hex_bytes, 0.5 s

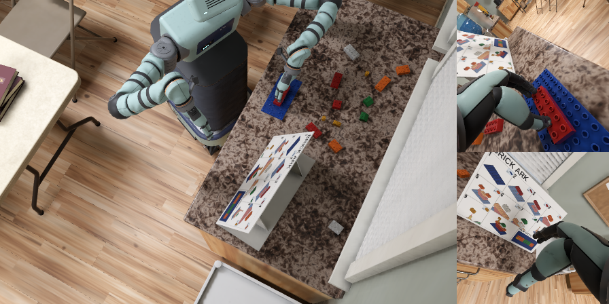R -166 1578 634, 0 100 0, 62 0 -78, 81, tips 13 -10 103, 18 89 104, 3 90 105. L 131 1819 875, 1 100 0, 47 0 88, 47, tips 13 -11 105, 17 -69 105, 3 -71 105. Base. Camera 1870, -4 95 32, 100 5 0

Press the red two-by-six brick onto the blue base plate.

8008008008008008000008008008008008008008008008007EE81183C8008008006E68008178018007EC800800800800800800800
